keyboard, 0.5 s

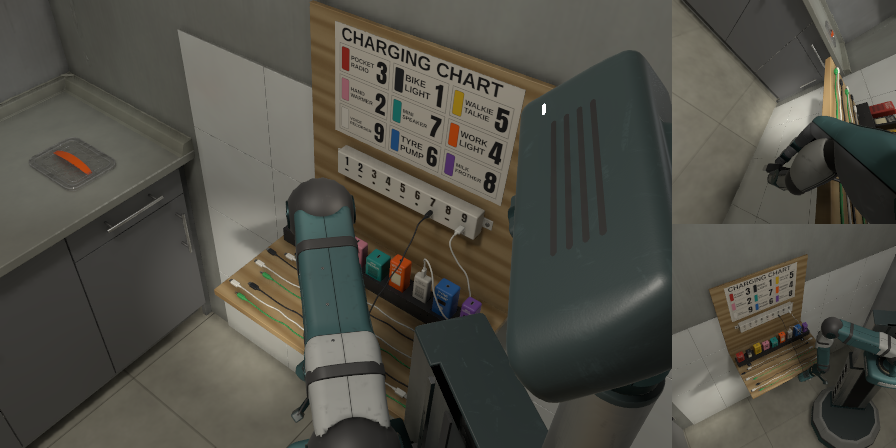R -29 1200 789, 32 95 3, -54 15 83, 2, tips 16 34 125, 16 58 127, 6 43 69. Base. Camera 1989, 0 67 74, 100 0 0

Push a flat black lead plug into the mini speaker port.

> x2 thumb 1 10 -4 index 1 -12 -5 middle 0 0 -4
